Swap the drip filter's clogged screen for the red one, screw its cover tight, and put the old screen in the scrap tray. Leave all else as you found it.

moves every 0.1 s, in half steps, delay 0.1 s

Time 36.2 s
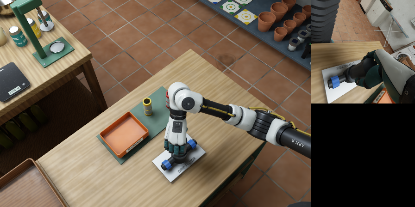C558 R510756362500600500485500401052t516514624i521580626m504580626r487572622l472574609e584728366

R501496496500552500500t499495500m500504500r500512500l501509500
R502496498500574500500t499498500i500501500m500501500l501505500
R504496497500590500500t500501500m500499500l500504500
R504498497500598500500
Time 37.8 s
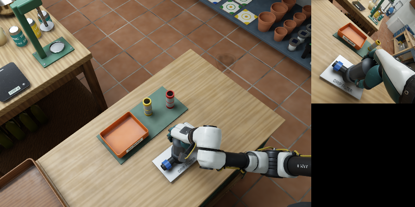C558 R509756362499600499444500583060t515510624i521584626m504585626r487584622l473587609e587753331

R501498496502572498500t500509500i500492500m500491500r500492500l500492500
R502498498500542498500t500512500i500488500m500487500r500488500l500488500
R502496498500518498500t500502500i500499500m500499499r500494500l500494500
Rt501511498i499497499m500499498r500498499l500498500
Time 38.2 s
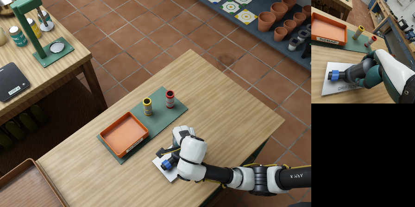C558 R509756362499600500483500599049t515514625i522578626m504578626r487575622l473577609e579752324

Rt502525495i499491498m500496498
Rt503533491i499484497m500491498
Rt502531492
Rt503532492i499481497m500488498r500497500l500497500
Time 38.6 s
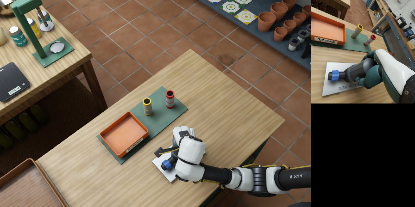C558 R509756362500600500484500599047t515517624i521579625m504580625r487575621l473577609e579752323

R502496500500482500500
R502496500500456500500m501488498
R502496498500424500500t502532491m501489498
R502496500500400500500
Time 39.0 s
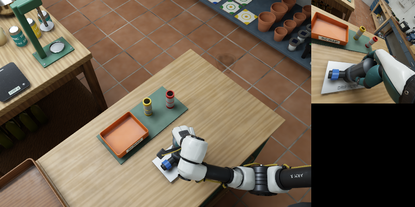C558 R509756362500600500466500594046t516517624i521578625m503578625r487572621l473574609e584753328

R502496500500390502500
R502496500500392502500
R502496498500396500500t499532491i500484497m501491498
R502496498500396500500t498531492
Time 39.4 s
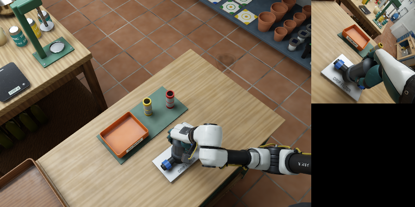C558 R510756362500600500413500549046t518517624i521578625m504578625r487572621l473574609e602746355

R504496497498398500500
R504496497498400500500t497530492m500491498
R502496498498404500500
R500496498498406500500t498528493
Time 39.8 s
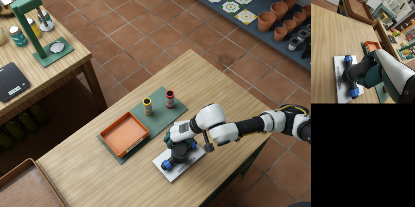C558 R510756362501600500401501483046t516518624i522579625m504579626r487572621l473574609e611723378

R500498500498408500500
R500498502500408500500
R500496502500400500500
R500496500500394500500
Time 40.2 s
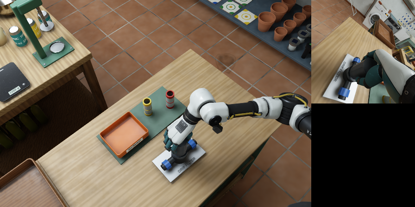C558 R510756362500600501430501429046t515518624i522579625m504579626r487572621l473574609e601724376

R500496500498402500500
R500496498500418500500t499523495i499486498m501491498
R500496498500450500500t500509499i500495500m500496500
R500496498500480498500t500499500i500501500m500501500r500501500l500501500
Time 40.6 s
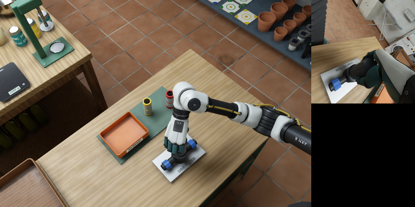C558 R510756362500600500482500402047t515517624i522579626m504579626r487572621l473574609e584728367

R502496498500502498500t500498500i500503500m500503500r500503500l500503500
R502498498500512500500t499496500i500505500m500505500r500506500l500506500
R502498498500530500500t499492500i500507500m500507500r500510500l500510500
R501496496500552500500t499493500i499504500m500503500
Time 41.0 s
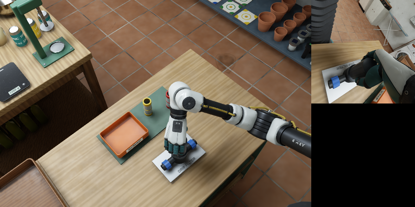C558 R510756362500600500481500402055t516514625i522584626m504584626r487577621l473579610e586728368

R504496497502576500500t500497500i499499500m500499500r500505500l500505500
R503496495502592502500
R503496495500598502500t500501500
R501496494498596502500r500501500
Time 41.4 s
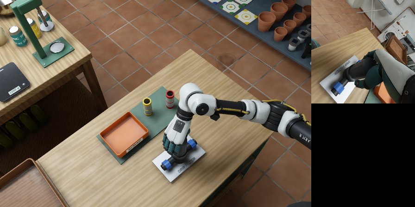C558 R510756362501600501434501425061t515509625i521584626m504584626r487584621l472586610e603722377

R499496494498592502500
R497496494500590502500
R497498494500592500500
R497498494500596500500
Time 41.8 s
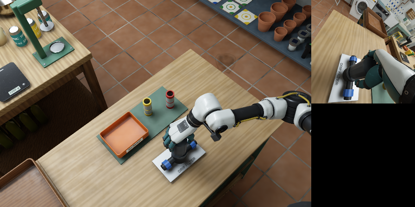C558 R510756362500600500402500479060t515509625i521584626m504584626r487584621l472586610e611725376

R497498496500598500500
R496496499502600500500
R498498498502602500500
R499500496502606498500
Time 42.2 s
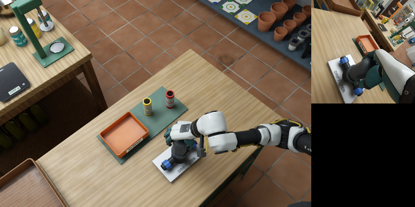C558 R509755362499600499410499543060t515509625i521584626m504584626r487584621l473586610e600748351

R499500496500608498500
R499498494499604496500
R499498496501592496500
R501498496501568496500t500509500i500492500m500490500r500490500l500492500
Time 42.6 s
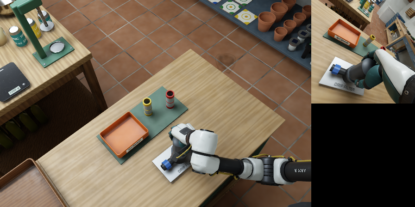C558 R509755362499600499460500592060t515509625i521584626m504584626r487584621l473586610e583753327

R501498496502540498500t500511500i500489500m500488500r500488500l500489500
Rt500503500i500496500m500496500r500495500l500495499
R502498498500504500500t501511498i500497499m500499498r500499500l500499499
Rt502524495i500491498m500495497
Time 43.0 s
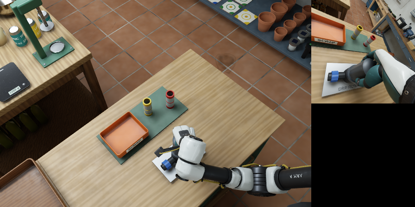C558 R509756362499600500484500599050t515513625i521578626m504578626r487575621l473577609e579752324

Rt503533492i499485497m501492497
Rt503531492
R500496498500498500500t504533492i499481497m501488498r500497500l500496500
R502496498500478500500
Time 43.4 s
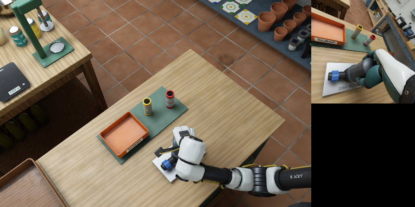C558 R509756362499600500484500599047t514517624i521578625m504579625r487575621l473577609e579752323

R502496498500452500500t504532491
R502496498500422500500
R502496500500400500500
R502496500500390500500
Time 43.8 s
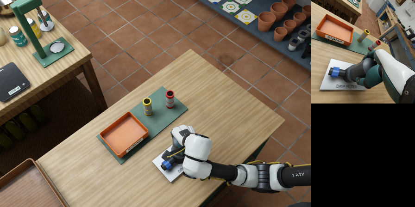C558 R509756362500600500449500586047t516517624i521578626m504578625r487572621l473574609e589753334

R502496500500392500500
R502496498500396500500t500531492i500483497m500490498
R501496496500398500500
R501496496498398500500t499529493i499484497m500491498
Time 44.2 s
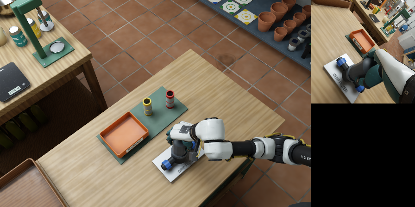C558 R510756362501600501405500531047t518516624i521578626m504577626r487572621l472574609e606740363

R501496496498400500500t499528493
R502496498498404500500
R502496498498408500500t499527493
R500496500498410500500t500528493i500483497m501489498
